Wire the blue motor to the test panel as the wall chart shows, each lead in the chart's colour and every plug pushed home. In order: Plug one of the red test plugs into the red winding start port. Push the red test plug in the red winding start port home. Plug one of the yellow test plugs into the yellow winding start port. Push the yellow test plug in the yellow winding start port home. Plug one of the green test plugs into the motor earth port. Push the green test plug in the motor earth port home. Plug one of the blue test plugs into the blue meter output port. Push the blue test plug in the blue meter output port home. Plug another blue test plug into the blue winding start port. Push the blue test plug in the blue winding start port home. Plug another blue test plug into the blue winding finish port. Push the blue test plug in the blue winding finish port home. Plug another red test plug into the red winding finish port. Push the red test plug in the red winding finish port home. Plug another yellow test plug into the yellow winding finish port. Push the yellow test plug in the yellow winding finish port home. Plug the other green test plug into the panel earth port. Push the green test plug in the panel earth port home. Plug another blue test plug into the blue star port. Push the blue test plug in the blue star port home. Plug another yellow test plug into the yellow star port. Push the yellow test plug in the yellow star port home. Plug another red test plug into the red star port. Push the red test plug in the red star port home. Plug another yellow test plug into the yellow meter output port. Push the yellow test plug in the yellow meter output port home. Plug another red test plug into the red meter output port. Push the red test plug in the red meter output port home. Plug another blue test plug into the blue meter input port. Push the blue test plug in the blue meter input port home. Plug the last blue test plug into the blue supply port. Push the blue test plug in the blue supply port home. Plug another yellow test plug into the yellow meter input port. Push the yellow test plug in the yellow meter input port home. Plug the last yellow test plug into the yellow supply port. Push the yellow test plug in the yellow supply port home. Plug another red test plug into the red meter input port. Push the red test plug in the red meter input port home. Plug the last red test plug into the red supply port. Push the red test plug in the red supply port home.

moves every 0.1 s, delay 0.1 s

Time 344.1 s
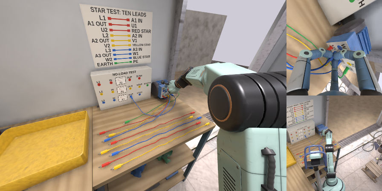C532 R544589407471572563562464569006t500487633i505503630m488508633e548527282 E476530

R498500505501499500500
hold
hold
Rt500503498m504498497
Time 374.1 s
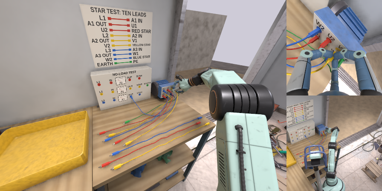C532 R561589416448563557571494571006t500488633i506503631m488509633e563540300 E476530

R499500503507504503500i493496495m512493490
R498500504504502502500i495497497
R498500505t500510493i495497497m513492489
Rt500511492i494497497m515491488
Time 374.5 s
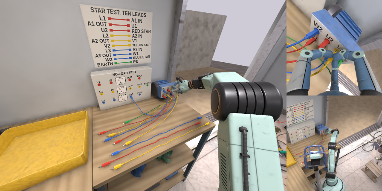C532 R560589417448556565574491567004t500488633i503502628m488509633e561537298 E476530

Rm515490487
Rt500512491
hold
Rt500509493i496498498m512492490
R499500501t500503498i498499499m504497497
Rt500499500i501500500m499500500
R500500500t500496500i503502500m497502500
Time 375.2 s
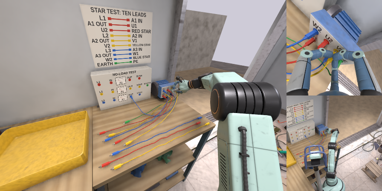C532 R560589418448556565574491567004t500488633i503502628m488509633e561537298 E476530

R500500498499500500500t500494500i505503500m495503500
R502501494497499499500t500494500i509505503m495502500
R503502492496498498500t500496500i509505504m498500500
R504503491495498498500m500498500
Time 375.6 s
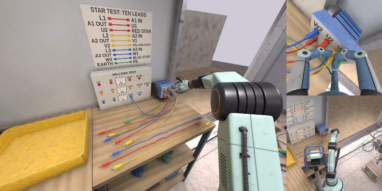C532 R561589417448558563573491567014t500483633i507504628m485511633e561537297 E476530

R504503492495498498500i504503502
R502501495497499498500
Ri502501501
R500500500t500501500
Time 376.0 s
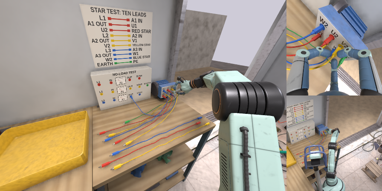C532 R562590413449563559572493570019t500481633i514508632m484509633e562537297 E476530

hold
Rt500506500i496498501m505497500
Ri496498500
Rt500505500i496497500
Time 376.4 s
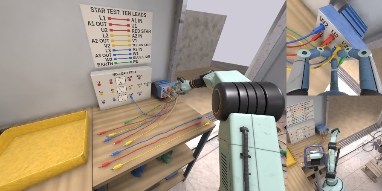C532 R562590413449563559571493570016t500484633i514508633m486508633e562537297 E476530

Rt500505500i495497500m505497500
Rt500505500m505497500
Rt500505500i495497500m505497500
Rt500503497i496498497m504498496
